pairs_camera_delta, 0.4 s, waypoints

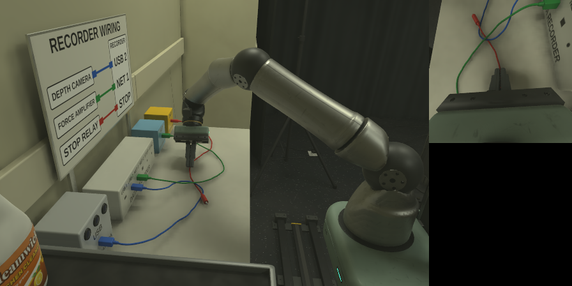R -79 66 1039, -4 97 -24, -100 -3 4, 1. Base. Camera 537, 2 -90 -44

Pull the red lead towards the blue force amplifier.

position x=+1 y=-27 z=+46 rotation rx=-0.2 ry=+3.2 rz=+1.9 grip=-1 | base forward=+0 left=+0 turn_left=+0.0
